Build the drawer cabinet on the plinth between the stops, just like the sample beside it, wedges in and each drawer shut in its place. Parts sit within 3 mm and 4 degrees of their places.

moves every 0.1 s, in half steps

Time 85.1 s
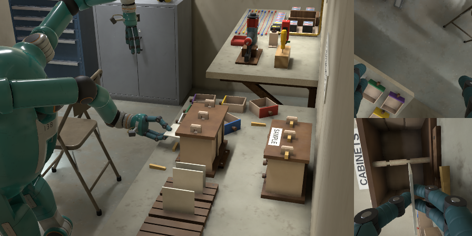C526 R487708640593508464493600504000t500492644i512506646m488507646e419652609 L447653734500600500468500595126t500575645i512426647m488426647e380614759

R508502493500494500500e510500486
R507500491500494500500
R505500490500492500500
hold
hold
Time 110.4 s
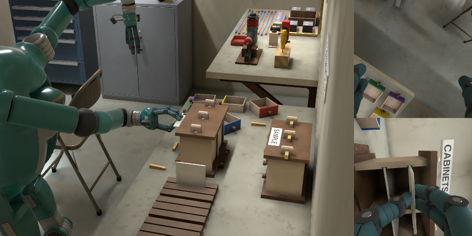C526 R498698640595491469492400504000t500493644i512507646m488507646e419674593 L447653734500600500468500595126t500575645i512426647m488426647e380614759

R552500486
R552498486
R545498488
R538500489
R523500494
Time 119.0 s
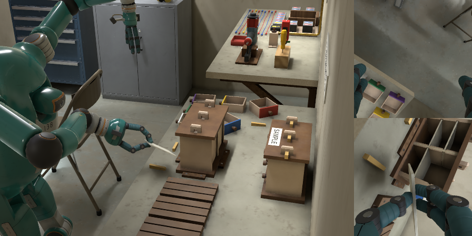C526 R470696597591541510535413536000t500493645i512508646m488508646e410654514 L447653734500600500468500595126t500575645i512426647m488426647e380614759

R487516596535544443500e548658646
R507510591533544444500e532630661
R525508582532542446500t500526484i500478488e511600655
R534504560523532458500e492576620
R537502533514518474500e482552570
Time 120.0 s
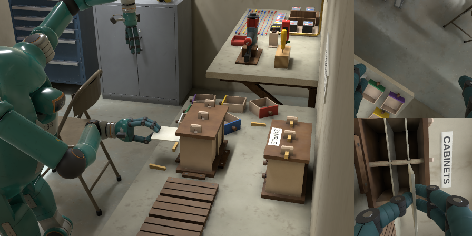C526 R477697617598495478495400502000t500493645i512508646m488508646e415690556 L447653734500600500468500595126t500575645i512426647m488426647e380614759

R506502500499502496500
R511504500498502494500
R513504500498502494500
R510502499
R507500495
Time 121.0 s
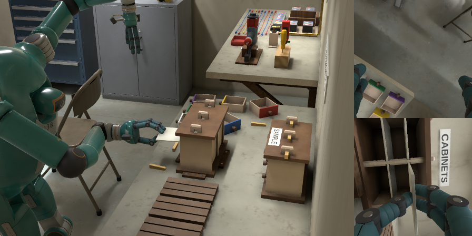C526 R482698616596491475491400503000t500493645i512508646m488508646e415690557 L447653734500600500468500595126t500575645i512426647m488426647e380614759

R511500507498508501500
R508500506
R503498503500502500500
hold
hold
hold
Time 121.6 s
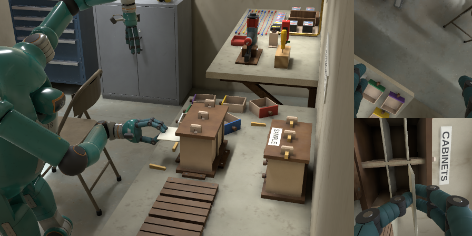C526 R483698617596491473492400504000t500493645i512508646m488508646e415690560 L447653734500600500468500595126t500575645i512426647m488426647e380614759

R520500497500504500500
R540500494500506500500
R550500491500504500500e511486513
R553500488500502500500e511482507
R554500485e510484505
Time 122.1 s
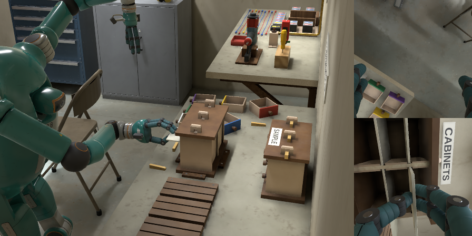C526 R492698615595491469492400504000t500493645i512508646m488508646e417688563 L447653734500600500468500595126t500575645i512426647m488426647e380614759

R550500486
R547500488500500500500
R539500490
R521500495
hold
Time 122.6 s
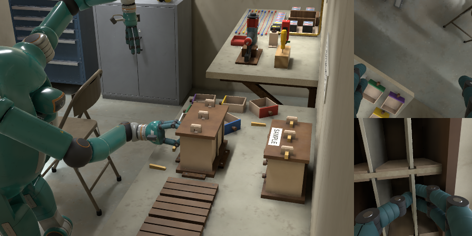C526 R504698612595491469491400504000t500493645i512508646m488508646e418685564 L447653734500600500468500595126t500575645i512426647m488426647e380614759

hold
R500500500
Rt500519490i500483492m500483491
R500500500498500494500t500507497i500494498m500494498
R500502500497500486500t500499500i500501500m500501500
R502504499496500482500t500498500i500502500m500502500
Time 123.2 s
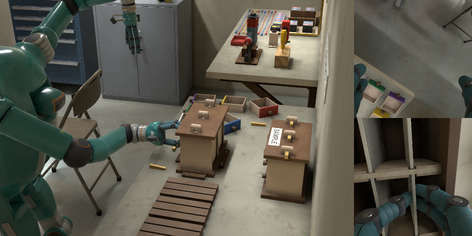C526 R504698611594486469487401505000t500492645i512509647m488509647e418686565 L447653734500600500468500595126t500575645i512426647m488426647e380614759

R503502501495500485500t500497499i500503499m500503499
R501502502497500491500t500496499i500503499m500504499
Ri500503500m500503500
R494500500m500501500
R486500503t500498501m500500501
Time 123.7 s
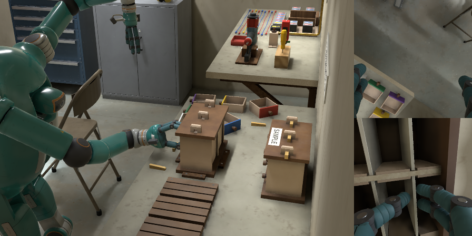C526 R504698612593478470479402508008t500488644i512513646m488513646e417687567 L447653734500600500468500595126t500575645i512426647m488426647e380614759

R477500506t500498501m500501500
R469500509m500501500e501502496
R469500507i500501500m500501500
R475500507
R486500503
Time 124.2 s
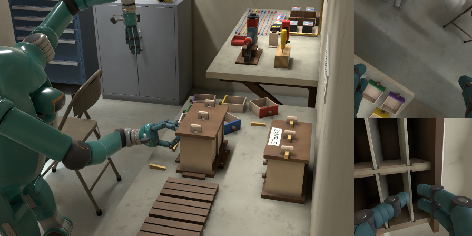C526 R497698614593478470479402507011t500486645i512514646m488514646e417688565 L447653734500600500468500595126t500575645i512426647m488426647e380614759

hold
R500500500t500499500
hold
R496498501501500502500t500497500i500503500m500503500
R480482503502498518500
R461464503505494537500i500502500
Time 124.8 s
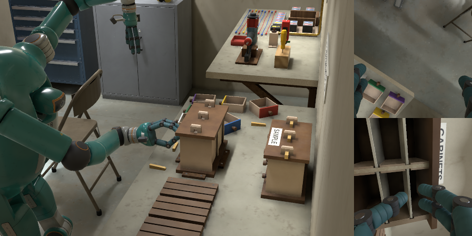C526 R494697614594484470485401507016t500483645i512516646m488516646e417688563 L447653734500600500468500595126t500575645i512426647m488426647e380614759

R443448506506490553500e510474452
R430442506506488564500e514468463
R424448506506486570500e512474481
R420462503505486575500e511482500
R434478500503488563500e509486507
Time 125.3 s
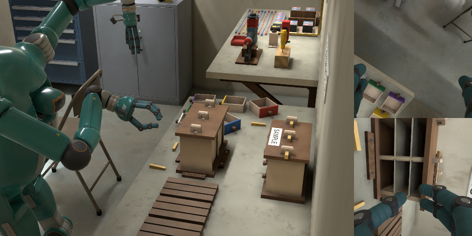C526 R478686616591535480536407502017t500482645i512516646m488517646e420681555 L447653734500600500468500595126t500575645i512426647m488426647e380614759

R456494501503490545500e528440488
R467502497504496535500e534416475
R469500492502498531500e522434479
R470502494502496531500e512458485
R461490497504494541500e514446486
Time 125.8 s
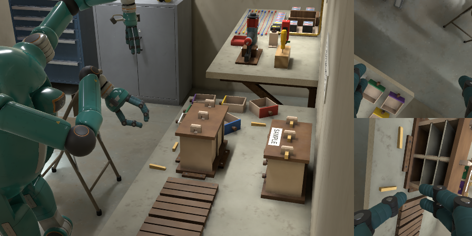C526 R465685615570570489571430503017t500482645i512516646m488517646e425667551 L447653734500600500468500595126t500575645i512426647m488426647e380614759

R448472497504492554500e517428488
R440458498505490562500e513424489
R434446498505488568500e512420492
R432434501507486568500e508414493
R446442502505490556500e504428494
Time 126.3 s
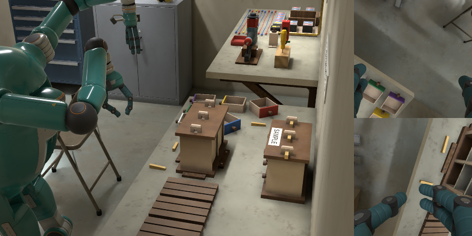C526 R447673615522597498597478509017t500482645i512516646m488517646e429646548 L447653734500600500468500595126t500575645i512426647m488426647e380614759

R465458502503494539500e499448496
R484482502503496520500e499476498
R496494499
R499502498501500502500
hold
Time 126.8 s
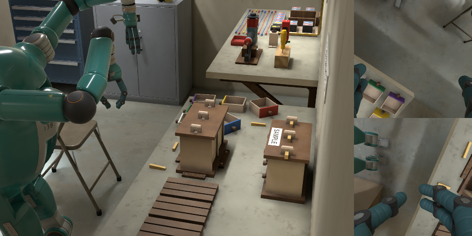C526 R442668615505600501599495512017t500482645i512516646m488517646e429639547 L447653734500600500468500595126t500575645i512426647m488426647e380614759

hold
B502503498
B505507494
B508512491
B511516487
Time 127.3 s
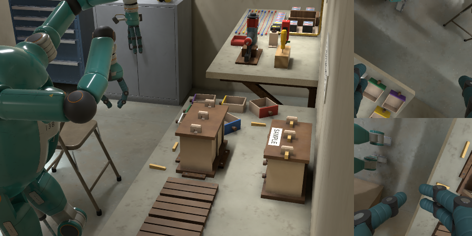C526 R444668616505600501599495511017t500482645i512516646m488517646e430639548 L451653735500600500469500595126t500575645i512426647m488426647e384614761

B514520484
B517524481
B520528478
B522530476
B523532474
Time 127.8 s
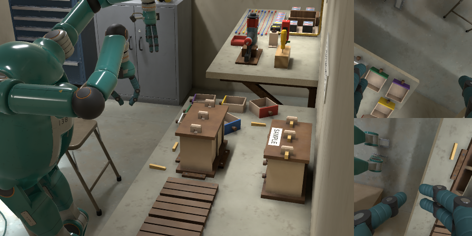C526 R454668621505600501600495503017t500482645i512516646m488517646e435639555 L470653739500600500477500597126t500575645i512426647m488426647e405614770

B524534472
B525536471
B526536471
B526536471
R502500499 B526536471
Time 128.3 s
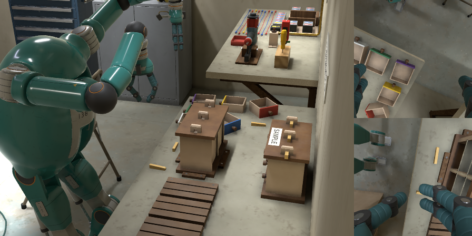C526 R469668627505600500600495492017t500482645i512516646m488517646e443639563 L498653743500600500487500599126t500575645i512426647m488426647e437614781

B525535471
B524533473
B522531474
B520529477
B518526479
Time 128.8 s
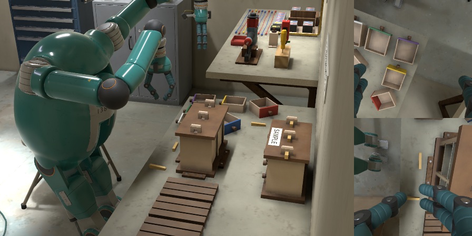C526 R484668631505600500598495482017t500482645i512516646m488517646e451639570 L524653743500600500497500600126t500575645i512426647m488426647e467614787

B516523482
B513518485
B510514489
B507510492
hold
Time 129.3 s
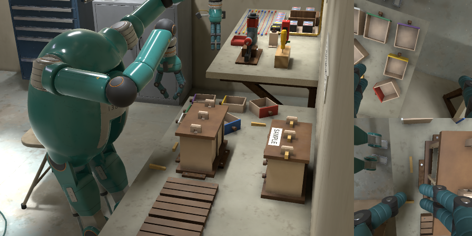C526 R492668633505600499597495477017t500482645i512516646m488517646e455639574 L537653742500600500503500600126t500575645i512426647m488426647e483614789

hold
hold
hold
hold
hold
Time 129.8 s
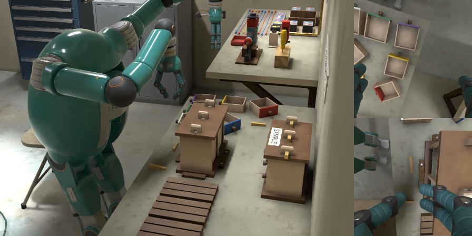C526 R491668632505600499597495477017t500482645i512516646m488517646e455639574 L537653742500600500503500600126t500575645i512426647m488426647e483614789

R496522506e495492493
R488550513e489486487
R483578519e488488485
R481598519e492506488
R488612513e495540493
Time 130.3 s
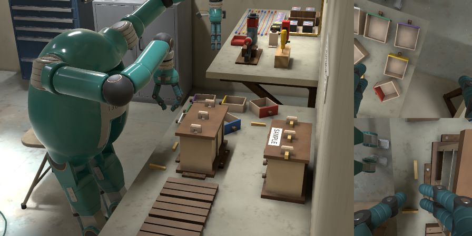C526 R489680636505600499597495477017t500482645i512516646m488517646e453638571 L537653742500600500503500600126t500575645i512426647m488426647e483614789

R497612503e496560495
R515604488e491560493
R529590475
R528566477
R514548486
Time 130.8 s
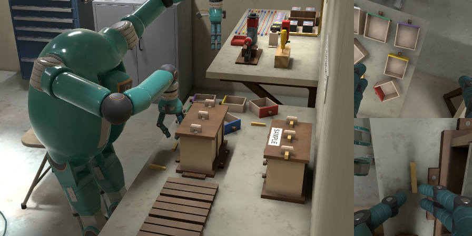C526 R492710633505600499597495477017t500482645i512516646m488517646e451652569 L537653742500600500503500600126t500575645i512426647m488426647e483614789

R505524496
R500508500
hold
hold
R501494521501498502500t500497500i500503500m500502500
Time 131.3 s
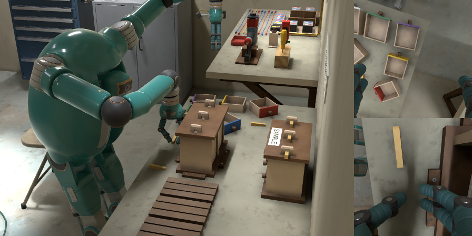C526 R493713632505600499597495477017t500482645i512516646m488517646e451654569 L537653742500600500503500600126t500575645i512426647m488426647e483614789

R501490544
R499486558t500498500i500502500
R497486558
R495500540
R497516520503498501500
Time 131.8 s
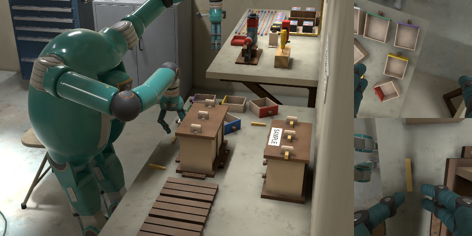C526 R492711645504600499597496478022t500480645i512519646m488519646e457653579 L537653742500600500503500600126t500575645i512426647m488426647e483614789

R498516507
R499506503500500500500
R500500500
hold
R500502500
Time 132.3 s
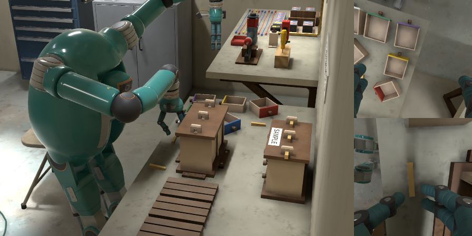C526 R492713646504600500598496478022t500480645i512519646m488519646e457655579 L537653742500600500503500600126t500575645i512426647m488426647e483614789

R500514500
R500528500
R500532500
R501530502t500504500i500496500m500497500
R501520502t500505500i500495500m500496500
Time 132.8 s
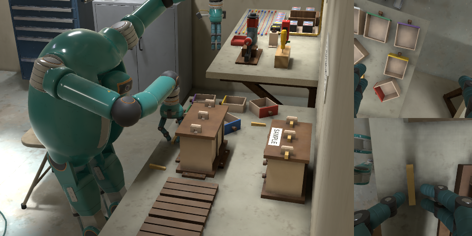C526 R492719646504600499598496478021t500481645i512518646m488518646e457658580 L537653742500600500503500600126t500575645i512426647m488426647e483614789

R498510501m500496500
Rt500505500i500495500m500496500
Rt500505500i500495500m500496500
Rt500505500i500495500m500496500
Rt500502500i500495500m500496500
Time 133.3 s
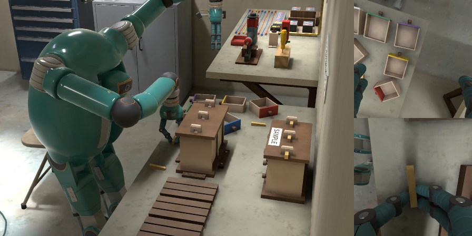C526 R492720646504600500598496478007t500488646i512512647m488513647e457659580 L537653742500600500503500600126t500575645i512426647m488426647e483614789

Rt500505498i500496498m500497499
Rt500516492i500488494m500489495
R500498500t500526485i500481490m500481491
R499478498t500527483i500479489m500479489
R499454496t500527484i500478489
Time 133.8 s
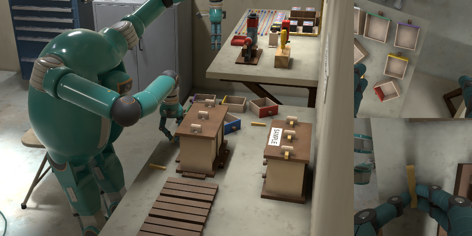C526 R492717646504600499598496478004t500490644i512510646m488511646e457658580 L537653742500600500503500600126t500575645i512426647m488426647e483614789

R497426491500498500500t500526485e502452489
R497404484e500438483
R497392480500498500500
R502390476500496500500
R517392471500494500500
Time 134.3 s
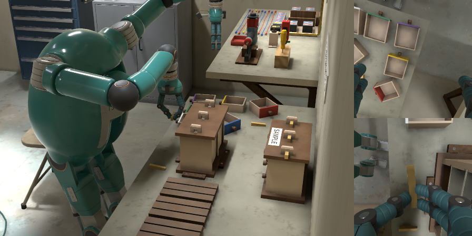C526 R492690641504600500598496481004t500490644i512510646m488511646e456643575 L537653742500600500503500600126t500575645i512426647m488426647e483614789

R537400466497490499500
R561418462497486499500
R580438461499484498500e500442511
R595464464501486496500e508452523
R602486470499490496500e519478536
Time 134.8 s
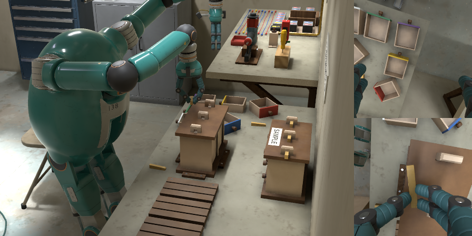C526 R512672631506600500600494493004t500490644i512510646m488511646e456628577 L537653742500600500503500600126t500575645i512426647m488426647e483614789

R589510481499494498500e525502540
R568522489
R540532494
R516538498
R504524499
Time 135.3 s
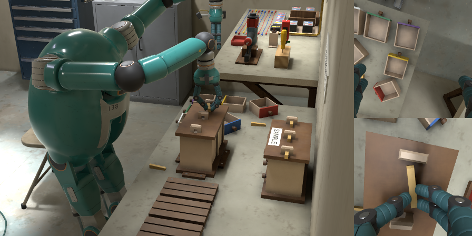C526 R525679628507600500600493495004t500490644i512510646m488511646e461631585 L537653742500600500503500600126t500575645i512426647m488426647e483614789

hold
hold
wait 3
R499504504500502500500
R500508506502506499500
R501506508
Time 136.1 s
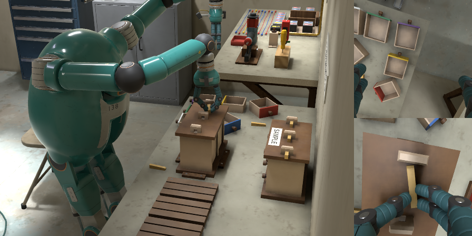C526 R525680629507600500600493494004t500490644i512510646m488511646e461632585 L537653742500600500503500600126t500575645i512426647m488426647e483614789

R502502506500502500500
R504500505
R503500503
R501500504500506500500
R496500506500512500500
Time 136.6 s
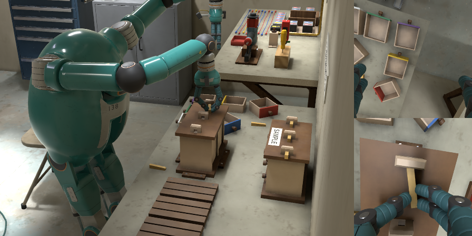C526 R525681630507600500599493490004t500490644i512510646m488511646e462632586 L537653742500600500503500600126t500575645i512426647m488426647e483614789

R496500506500512500500
hold
hold
hold
R495500504500514500500
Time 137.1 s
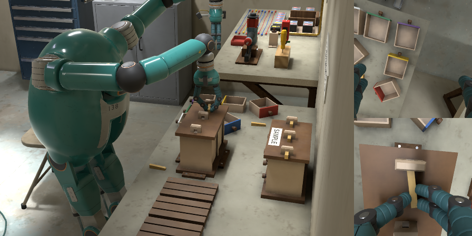C526 R525681631507600500599493485004t500490644i512510646m488511646e462632586 L537653742500600500503500600126t500575645i512426647m488426647e483614789

R493500509500526500500
R495502517500524500500
R499502522500516500500t500519490i500483492m500484493
R502500516500508500500t500507497i500494498m500494498
R503500508t500499500i500501500m500501500
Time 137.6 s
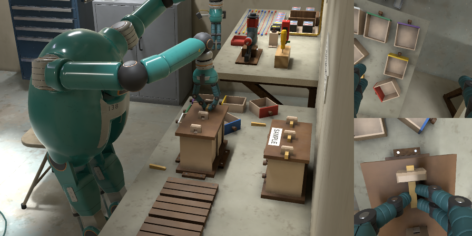C526 R524681635507600498595493468005t500489645i512510646m488511646e463632589 L537653742500600500503500600126t500575645i512426647m488426647e483614789

R501500504t500498500i500502500m500502500
R499500498t500498500i500503500m500503500
R497500484501496508500t500497500i500504500m500504500
R495498468503494516500
R495498463503496514500t500497500i500503500m500502500
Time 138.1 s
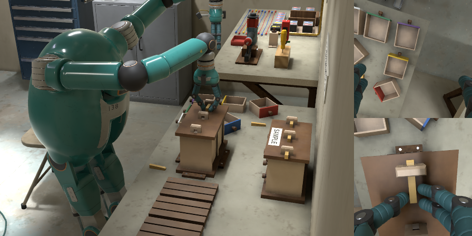C526 R523681632501600500596499471013t500485645i512515647m488516646e463632588 L537653742500600500503500600126t500575645i512426647m488426647e483614789

R499500468t500497500i500502500
R511500477m500501500
R522500484i500501500
R520500497
R512500509t500499500
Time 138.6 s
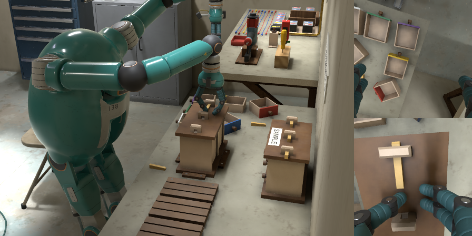C526 R526681627498600500596502471018t500482645i512517647m488517646e463633589 L537653742500600500503500600126t500575645i512426647m488426647e483614789

R508500516
R507500521
R505500521
R506500517
R503500509
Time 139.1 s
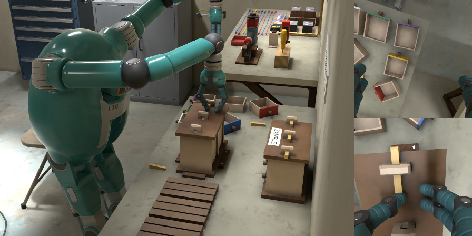C526 R528681631499600500596501471019t500481645i512517647m488517646e465632594 L537653742500600500503500600126t500575645i512426647m488426647e483614789

hold
hold
hold
R500500500
R499490496 L505508490t500492500i500508500m500508500
R497474491e495480491 L515524471500502500500t500488500i500512500m500512500
